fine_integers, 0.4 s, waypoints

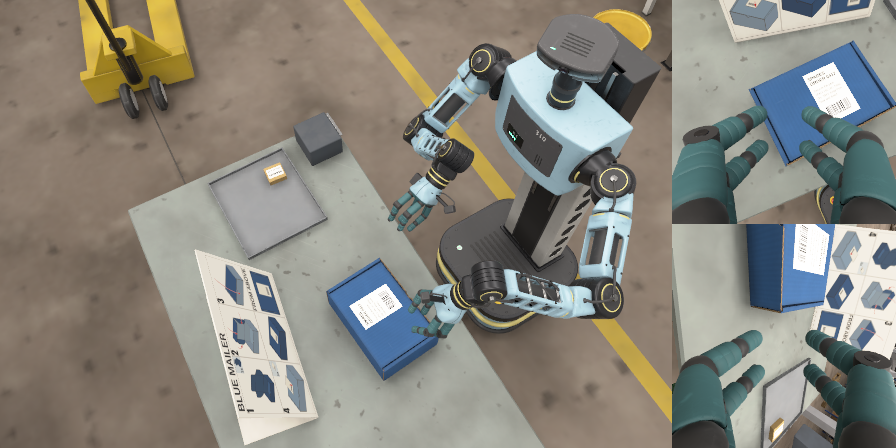R 499 -9 164, 76 10 -64, 63 9 77, 38, tips 19 -27 131, 19 27 131, -19 27 131, -19 -27 131. L 622 257 225, 52 -24 -82, -41 -91 1, 30, tips 18 23 131, 19 -23 131, -19 -23 131, -19 23 131. Base. Camera 951 612 1530, -19 -45 -87, -87 50 -7
49949,-857,16386,15982,18289,8561,3754,1880,-2675,13126,1857,2700,13109,-1857,2710,13094,-1857,-2717,13076,62196,25713,22487,28157,-5963,8843,2988,1849,2330,13133,1857,-2278,13134,-1857,-2322,13117,-1857,2331,13101,0,0,0

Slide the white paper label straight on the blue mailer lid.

done
